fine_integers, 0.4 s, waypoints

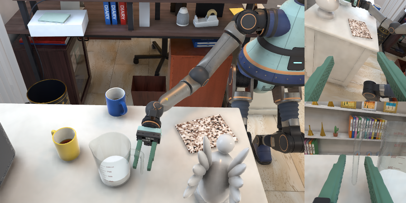R 626 -636 77, 98 -15 -13, -15 -99 1, 34. L 468 82 216, -4 -91 -41, -89 -15 43, 80. Camera 1149 -593 813, -75 -2 -66, -3 100 0
62595,-63615,7679,22815,-1600,19948,3404,46775,8179,21601,17397,-11011,6612,8000

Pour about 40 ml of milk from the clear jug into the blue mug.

62577,-63624,7664,22779,-1583,19966,0,46775,8168,21597,17396,-11012,6611,8000
